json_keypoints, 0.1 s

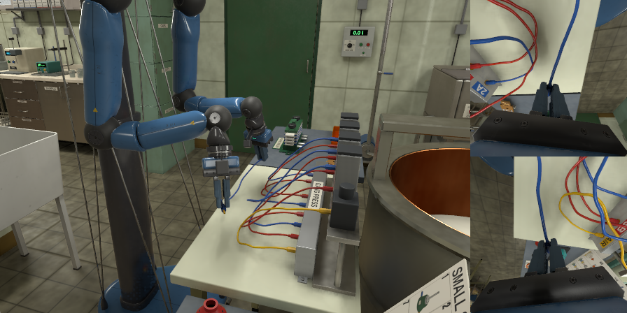R 361 -223 141, 18 -33 -93, 88 47 0, 11. L 361 213 110, 12 36 -93, -95 31 0, 11. Base. Camera 639 -951 584, -29 88 -37, 95 32 0
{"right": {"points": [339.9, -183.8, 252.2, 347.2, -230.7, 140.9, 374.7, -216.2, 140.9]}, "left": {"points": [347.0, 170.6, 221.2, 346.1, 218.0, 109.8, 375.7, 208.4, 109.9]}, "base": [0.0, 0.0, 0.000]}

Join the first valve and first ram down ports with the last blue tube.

{"right": {"points": [333.6, -134.5, 256.0, 351.8, -176.8, 144.7, 368.1, -164.9, 144.7]}, "left": {"points": [360.0, 177.6, 238.9, 369.8, 222.4, 127.6, 388.0, 214.0, 127.6]}, "base": [0.1, 0.0, 0.000]}
